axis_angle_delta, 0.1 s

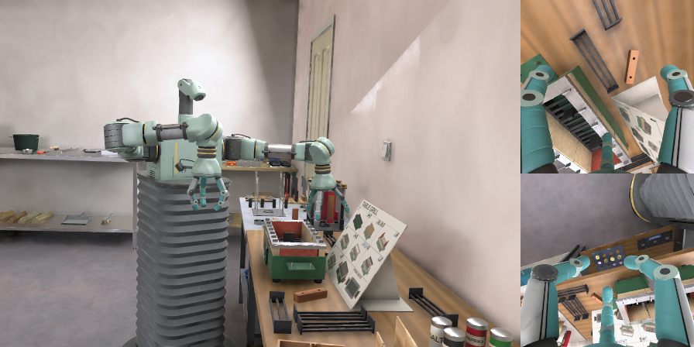R 546 -137 241, 1 0 -100, -26 96 0, 58, tips 0 -37 147, 32 18 147, -32 19 147. L 518 368 174, 4 9 -99, 42 90 10, 142, tips 0 87 143, 76 -44 143, -75 -43 144. Base. Camera 1809 -721 517, -84 52 -12, 52 85 4

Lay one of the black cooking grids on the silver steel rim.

right position: 0.0 0.0 0.0; gripper: 5.8; index: 0.0 0.0 0.0; middle: 0.0 0.0 0.0
left position: -0.9 5.0 -4.9; rotation: 0.86 -0.43 0.27 2.1; thumb: 0.0 0.0 0.1; index: 0.0 0.0 0.0; middle: 0.0 0.0 0.0
base: 0.0 0.0 0.0
